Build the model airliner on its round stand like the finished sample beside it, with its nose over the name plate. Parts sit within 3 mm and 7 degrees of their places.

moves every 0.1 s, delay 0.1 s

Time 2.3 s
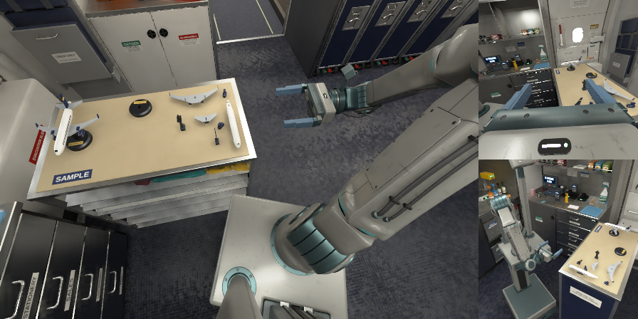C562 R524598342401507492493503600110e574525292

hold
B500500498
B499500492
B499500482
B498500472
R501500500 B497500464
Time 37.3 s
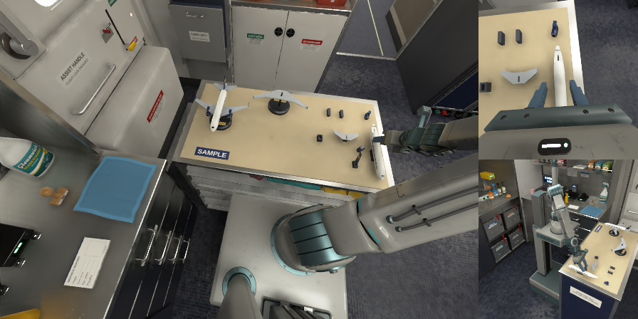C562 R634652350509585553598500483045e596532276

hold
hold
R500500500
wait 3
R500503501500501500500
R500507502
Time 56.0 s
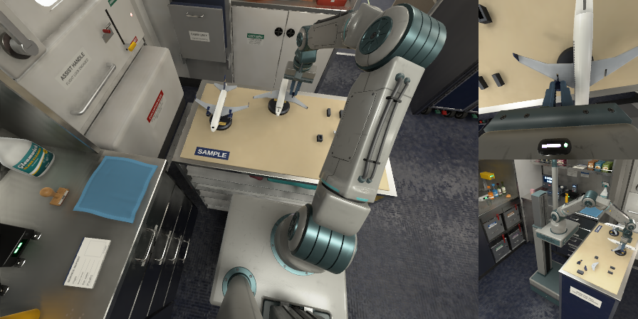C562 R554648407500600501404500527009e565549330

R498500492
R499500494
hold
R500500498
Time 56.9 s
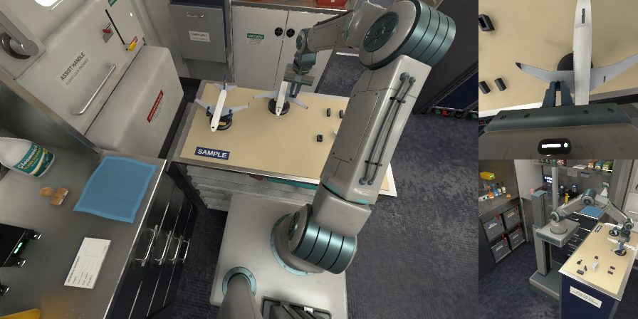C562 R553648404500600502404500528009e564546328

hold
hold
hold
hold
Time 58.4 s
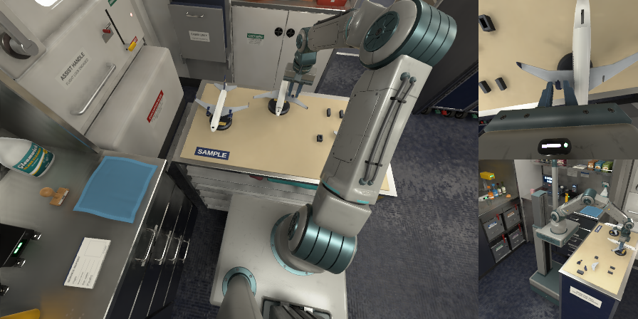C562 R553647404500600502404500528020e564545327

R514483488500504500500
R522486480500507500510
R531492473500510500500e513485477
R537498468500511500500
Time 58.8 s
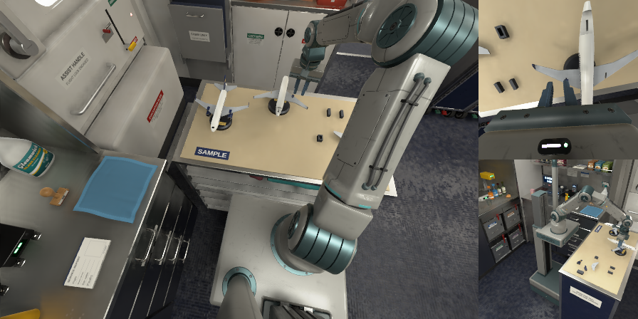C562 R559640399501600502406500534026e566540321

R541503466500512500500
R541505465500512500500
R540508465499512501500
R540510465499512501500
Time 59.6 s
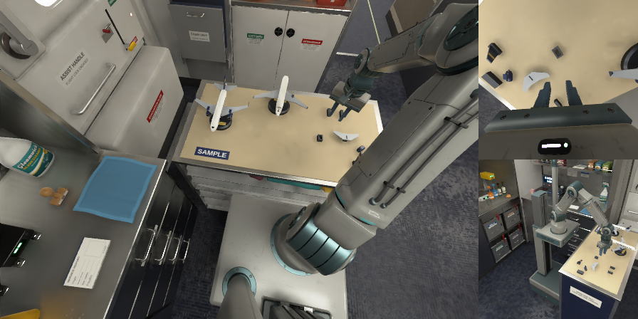C562 R593645371500600502424499565030e576531303

R539515466500512500500e518502487
R538516467500511500500
R535516470500510500500
R528514475500509500500
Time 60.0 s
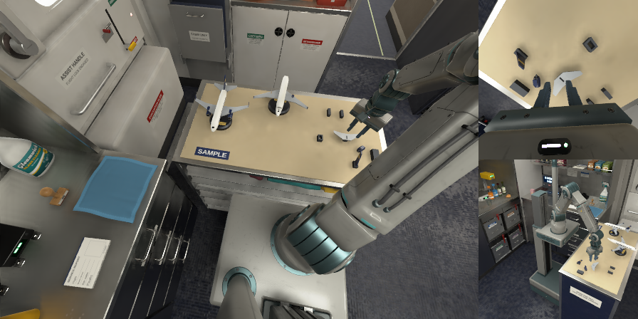C562 R609651356500600502436499577030e583532298

R519510484500506500500
R511507490499503500500
R505503496500502500500
R502501498
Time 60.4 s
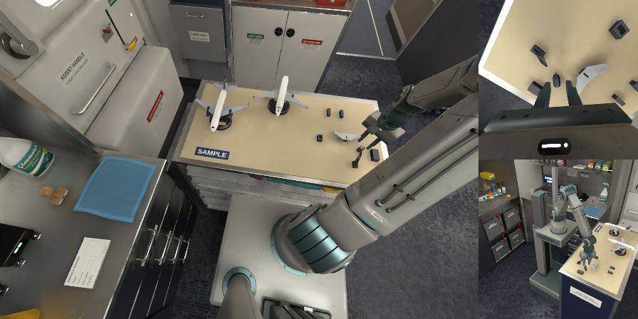C562 R618656349500600501443499582030e588534296

hold
hold
hold
hold
R500500500
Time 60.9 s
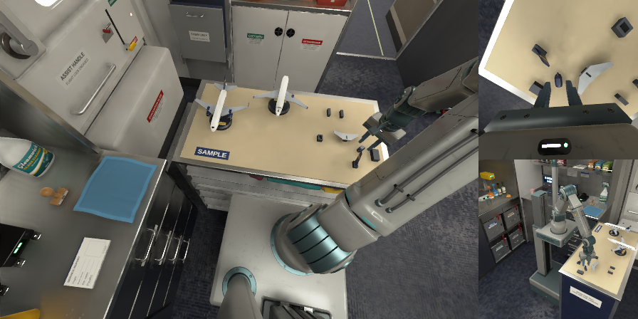C562 R619656348500600502444499583030e588534296

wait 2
R500502500
R500505500
R500508500
R500509500
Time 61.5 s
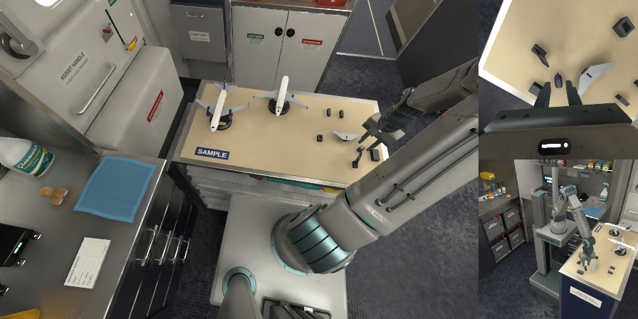C562 R619658348500600502444499583030e589534296

R500507500
R500504500
R500502500
hold
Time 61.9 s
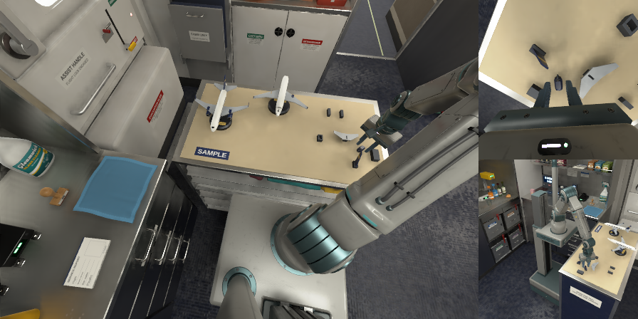C562 R619660348500600502444499583030e590536297

hold
R500500500499500500478
hold
hold
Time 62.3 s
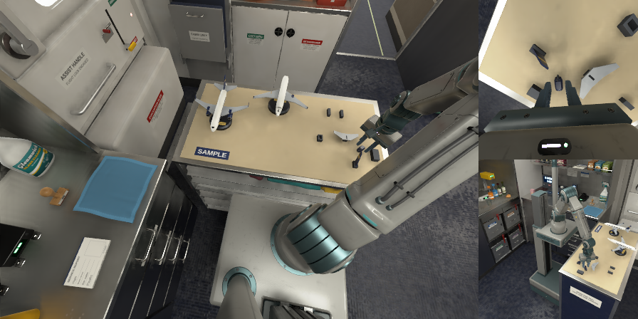C562 R619661348500600501445499583013e590536298

R500500500501500500497
hold
R500500500500500500500
hold
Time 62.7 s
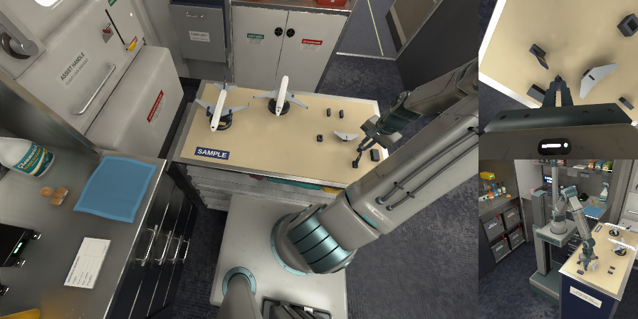C562 R619661348500600502445499583009e590536298

hold
R500497500
R499493500
R498487501
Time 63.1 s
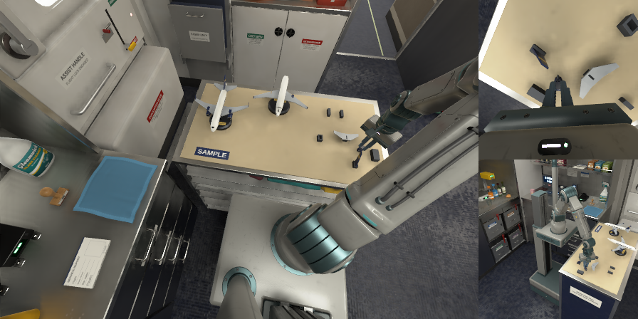C562 R619660348500600501445499583009e590536298

R495481503500499500500
R489476510500497500500
R480474517500495500500
R471476525500493500500
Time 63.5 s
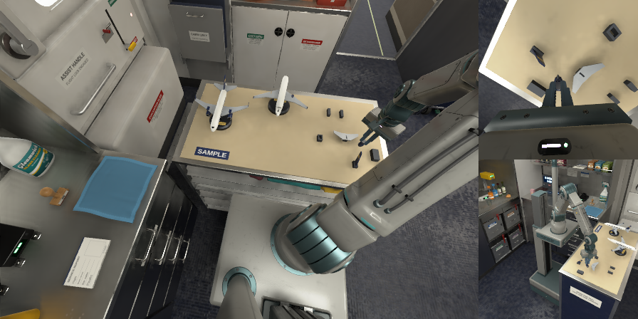C562 R616651351500600501442499581009e586532296

R464478530500491500500
R461480533500490500500e485496507
R459482534500490500500
R459483534500490500500
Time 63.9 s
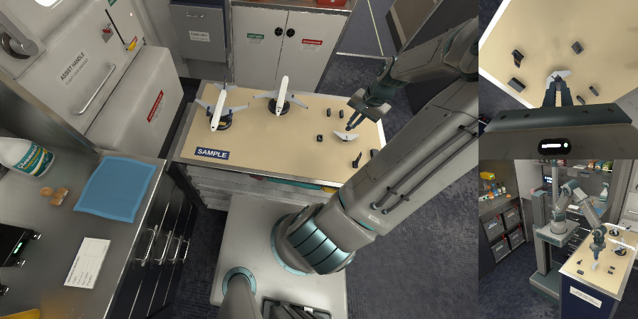C562 R600642364500600501432499573009e578529297

R458483535500490500500
R459483535500490500500
R459485534500490501500
R458487534500490501500
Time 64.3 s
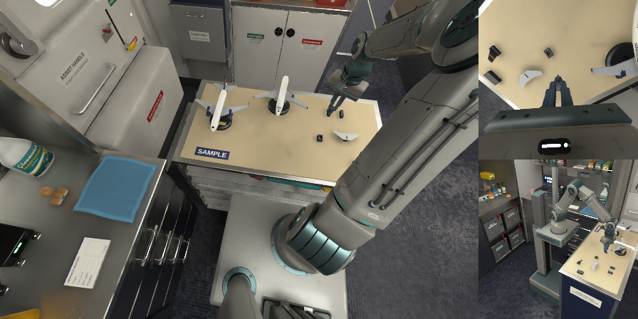C562 R582635378500600501422499562009e572529303

R458488535500490500500
R458489536500490500500
R457492536500490500500e491514524
R457494536501489500500
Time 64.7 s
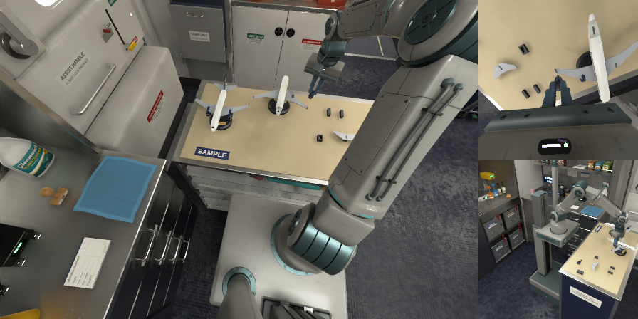C562 R564630393499600501413499550009e567533312

R458495535501489500500
R458498535500490501500
R459503534500490501500
R464512531501491500500
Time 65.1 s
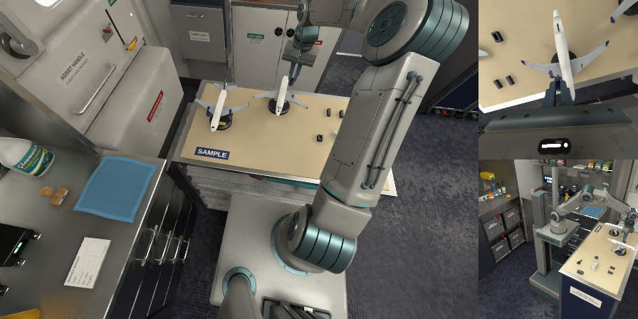C562 R546628408499600501407498536009e561540324

R470520525501493500500
R479527517500495500500
R488531511500497500500
R495528505
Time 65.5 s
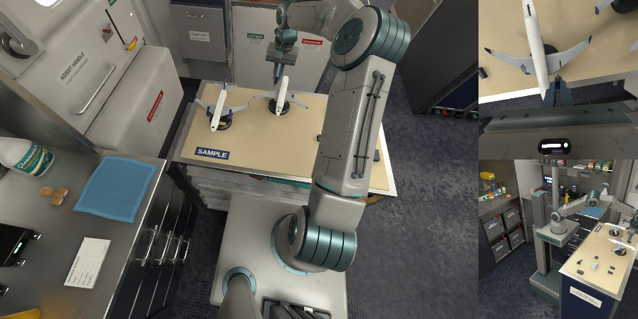C562 R534638417499600501404499527009e555551334

R499523501
R500515499
R500509499
R500504500
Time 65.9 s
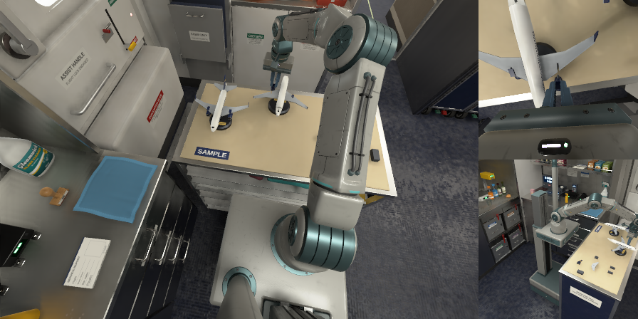C562 R533646418499600501404498526009e554556338

hold
hold
R500500500
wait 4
R499501499500499499500
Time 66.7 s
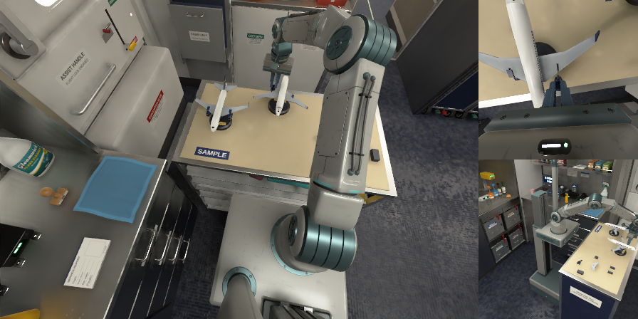C562 R533647418499600501404498526009e554556338

R498501497
R497501496500499499500
R497500493500499499500
R497501490500498499500
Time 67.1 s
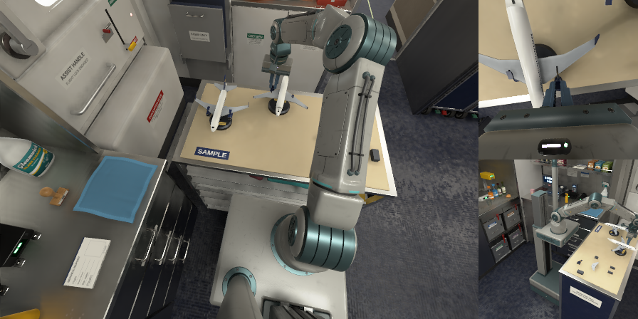C562 R533648417500600501403500525009e554555338

R498500489e504494495
R498500490
R498500491
R498500491
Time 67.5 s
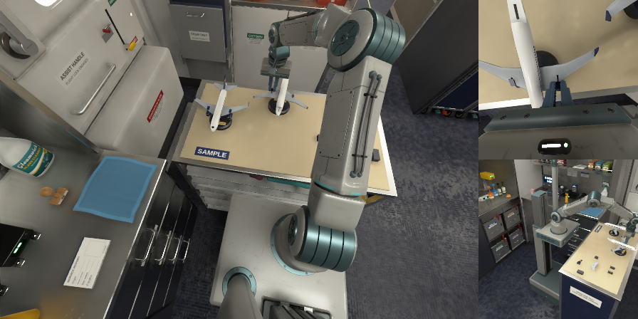C562 R531648412501600501403500524009e554552336

R498500493
R499500496499499500500
R499500499499499499500
R499500500
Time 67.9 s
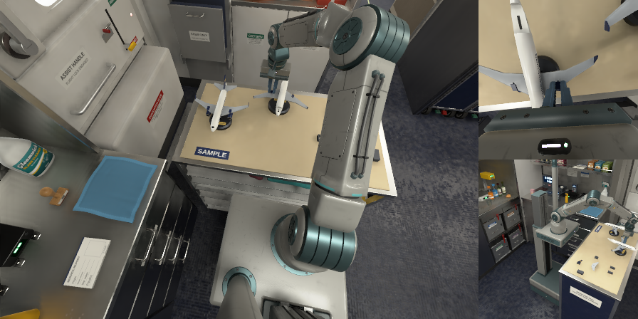C562 R531648410501600500403501523009e554551334

hold
hold
hold
hold
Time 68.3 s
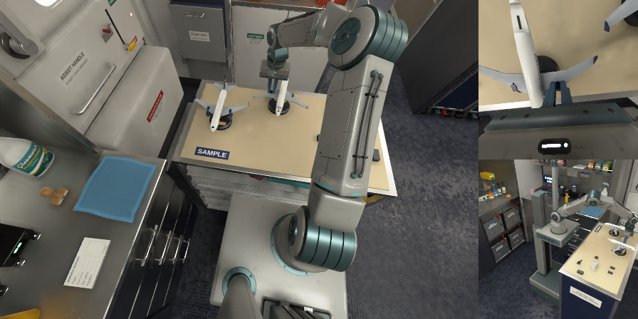C562 R531648410502600500403501523009e554551334

hold
R500500500500500500511
hold
hold
hold
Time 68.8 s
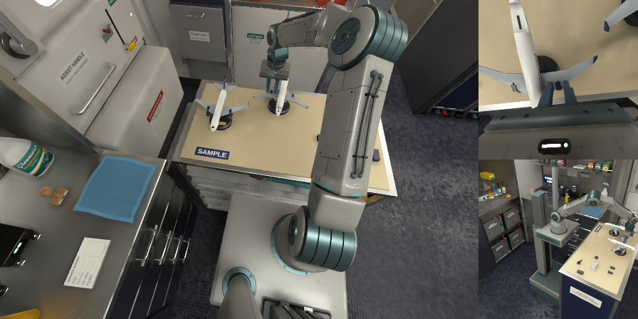C562 R530648410502600500403501523020e554551335

hold
hold
R500494500
R501488500
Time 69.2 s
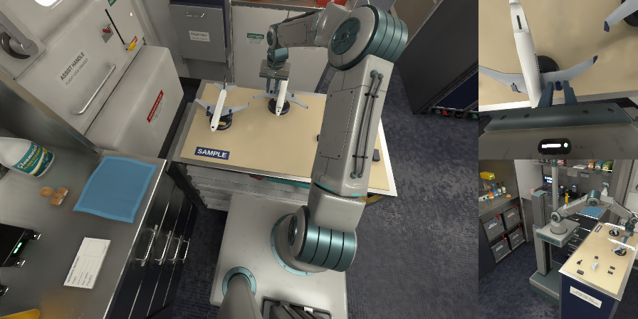C562 R530648410502600500403502523020e554551335

R504481501
R508478503500501500540
R517482509500501501540
R525490513501502501540
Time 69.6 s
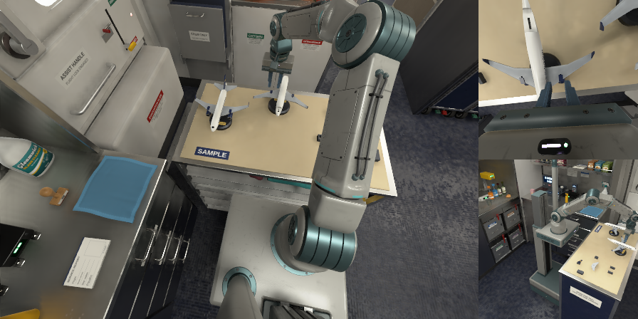C562 R533640411501600500403501523041e554548333

R528500514500502501526
R524505512500501501500
R515511507500501501500
R507515502
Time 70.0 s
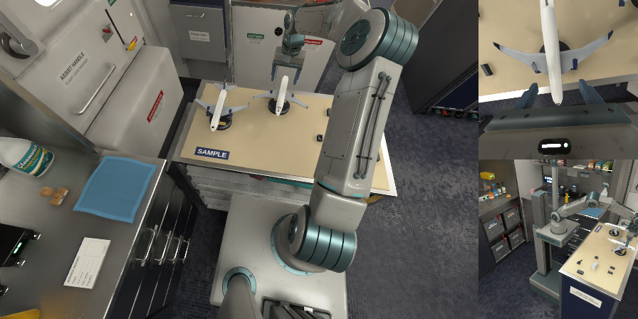C562 R543640416500600501403500525082e559552334

R502518499
R500518499
R499518499
R499516499
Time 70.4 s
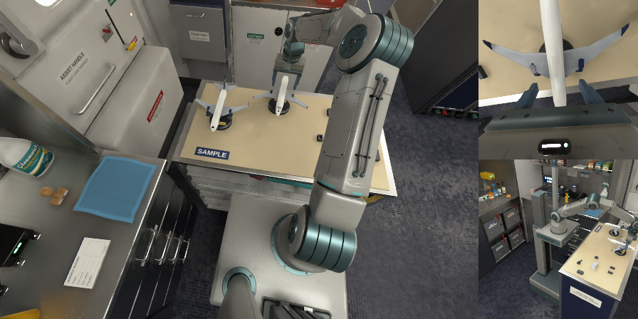C562 R544647416500600501403499526082e560555336

R500513499
R500508499
R500504498
R499501498
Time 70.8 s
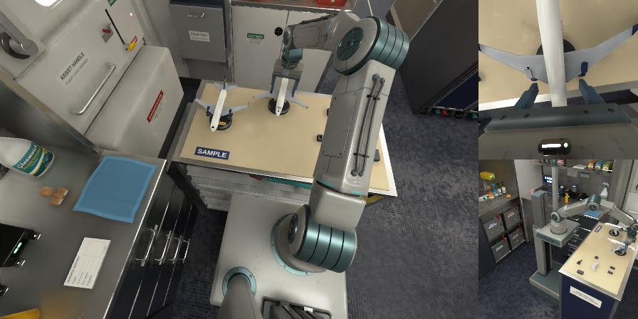C562 R544652416500600501403499526082e560556337

R499500497
R499499496
R500499496
R500500497
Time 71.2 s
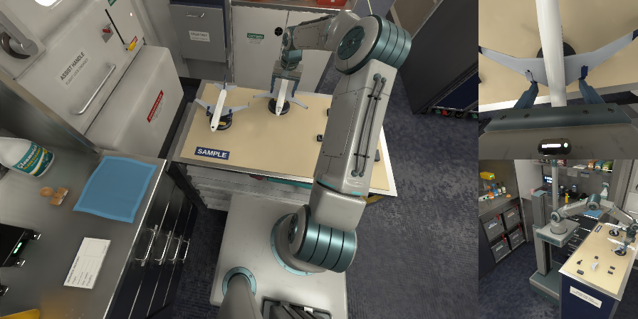C562 R544652415500600501403499526082e560556337

hold
R500500501
R500499502
R501499504
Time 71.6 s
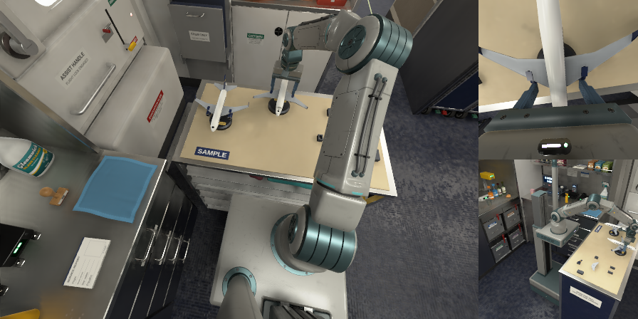C562 R544652415500600501403499526082e560555336

R501498504
R501497503
hold
hold
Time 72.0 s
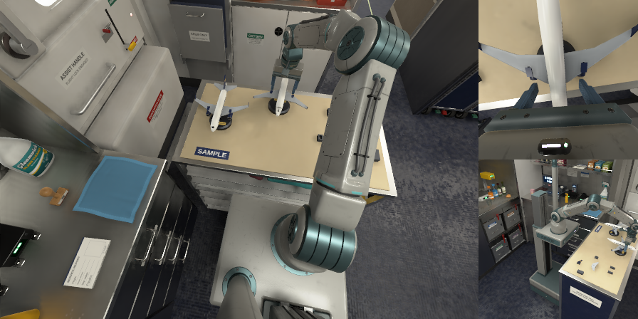C562 R544651416500600501403499526082e560556337

hold
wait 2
R501493499
R502486498500502500500
R506477494499508501500e505489492
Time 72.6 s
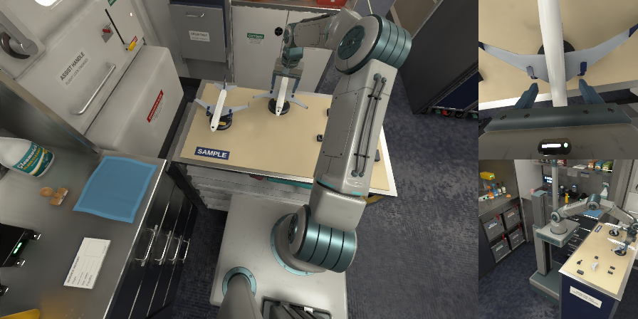C562 R544649416500600501404499526082e560555336

R510472490497515502528
R516472485496523502500
R520478480495530503500
R523487478494534504500
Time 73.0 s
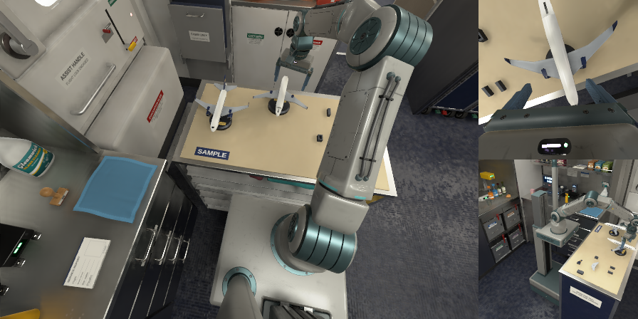C562 R549639411497600497414499550110e561550332

R524494477494535505500
R524499477495535506500
R523501477496536507500
R523503478497536507500
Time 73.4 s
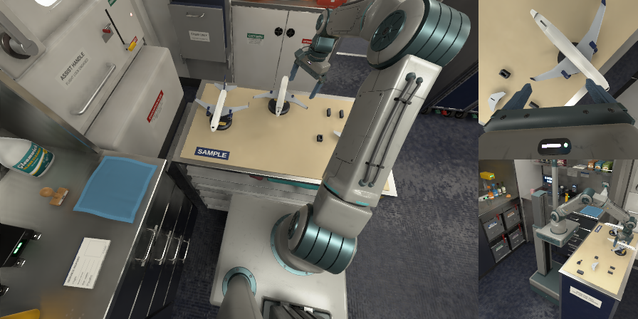C562 R560636401486599494450498587110e566544325

R523506479497535507500e518491482
R523507480498535507500
R524507480500536508500
R524507480501536508500
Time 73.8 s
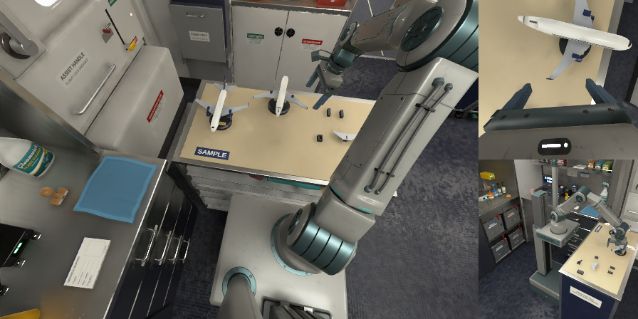C562 R569639392473596501501499600110e573540317

R525508480502536507500
R526509481503535507500
R526509482503535507500
R526510482504536506500
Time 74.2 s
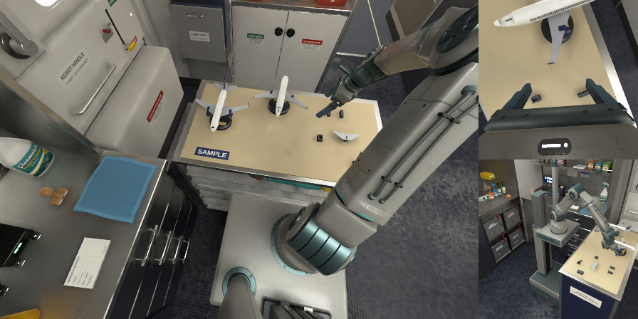C562 R580643384468592521552499585110e578534308

R527510482505536505500
R528510481506535504500
R529510481506535504500
R529511481507536503500e523500470
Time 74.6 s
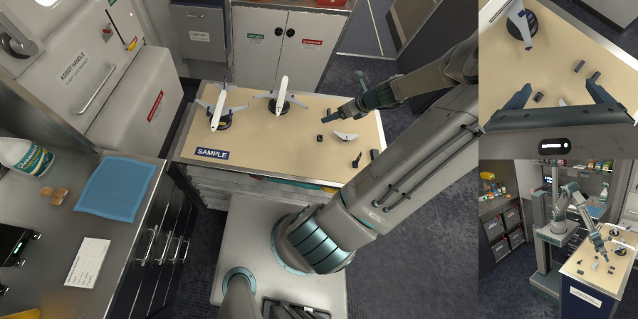C562 R593647377478588543588499547110e582531298

R529512481507535502500e535507463
R527513481506532501500
R524513483505528500500
R518509488504520500500
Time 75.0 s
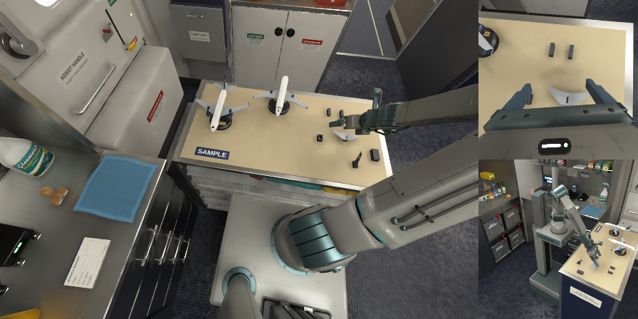C562 R604652368500583556600500499110e595534283

R512504493503513500500
R506502497502506499500
R502501500501502499500
R501501500501501500500
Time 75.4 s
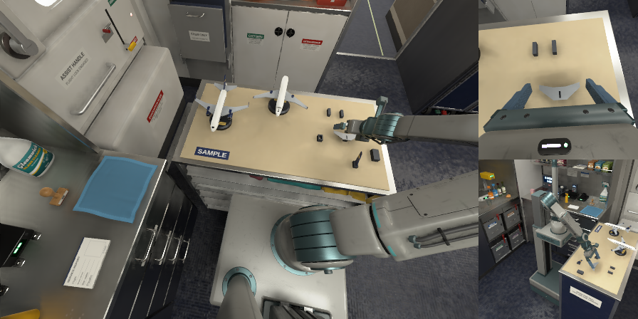C562 R609654365510581558598500483110e610543271

hold
R500500500
hold
hold
hold
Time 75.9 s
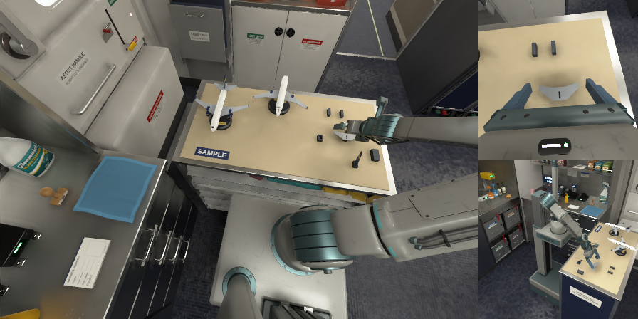C562 R609655365511580558598500482110e611544270

R500503500
R500507501
R501512502
R501516502
R501517502
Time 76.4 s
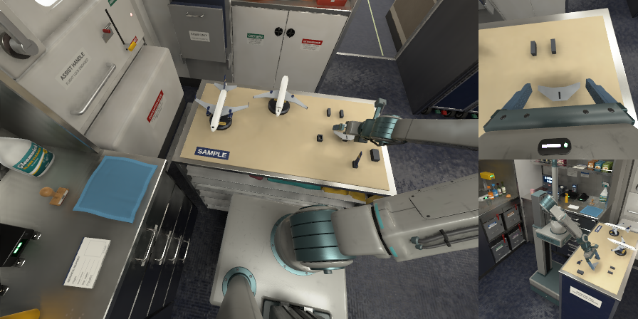C562 R609657366510581558598500482110e613547271

R500515502
R500511502
R500507501
hold
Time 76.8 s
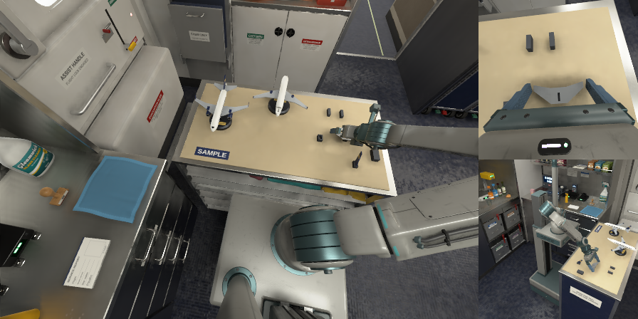C562 R609664367511581558598500482110e619555271

hold
hold
R499500500500500500485
hold
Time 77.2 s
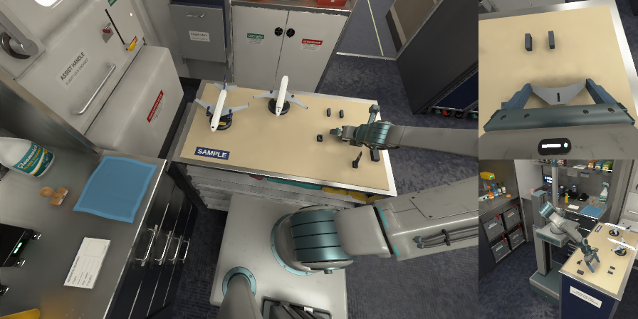C562 R610664367511581558598500482110e619556271

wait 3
R500500500500500500495
hold
hold
R500497500
R500494501500499500500
R499489501500498500500
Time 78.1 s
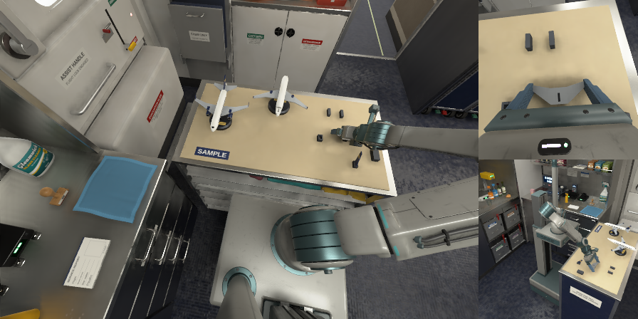C562 R609664367511581558598500482099e619555271

R496484501500496500500
R489480503500490500500
R483479506499482500500
R476480509500474500500
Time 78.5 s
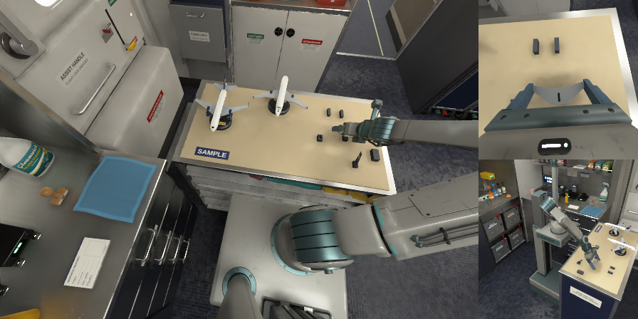C562 R607658368506580559599500489099e613547273

R469481511500468500500
R467482510500465500500
R466483510500464500500
R466485508500464500500
